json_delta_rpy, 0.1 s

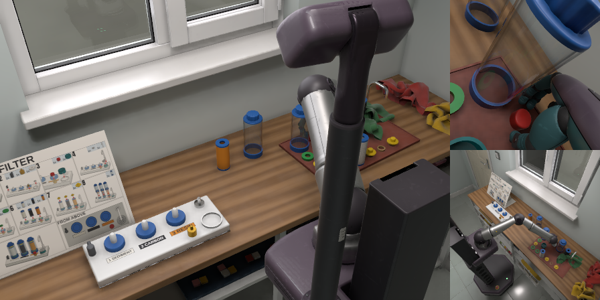R 606 -341 825, 0 1 -100, 87 49 0, 42, tips 15 18 124, 24 75 125, 6 75 125, -10 40 66, -21 39 60. Base. Camera -507 595 1868, 70 -37 -61, -49 -87 -4

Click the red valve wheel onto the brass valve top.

{"arm": {"grip": 0.34}}
